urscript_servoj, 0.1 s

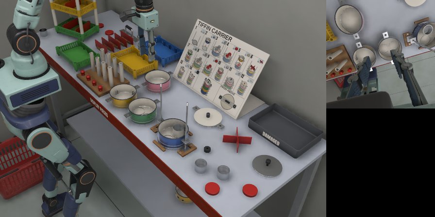R joints 9 22 -42 96 16 68 -51, 391 -318 277, 2 0 -100, -6 -100 0, 51. Torso joints 406. Base. Camera -351 -1339 1011, 49 61 -63, 78 -63 0
servoj([0.1561, 0.3840, -0.7309, 1.6686, 0.2842, 1.1802, -0.8968])
rq_move(161)
set_torso([0.406])
set_base([0.000, 0.000, 0.0000])

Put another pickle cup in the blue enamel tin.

servoj([0.0300, 0.2915, -0.7278, 1.7990, 0.2263, 1.1264, -0.7602])
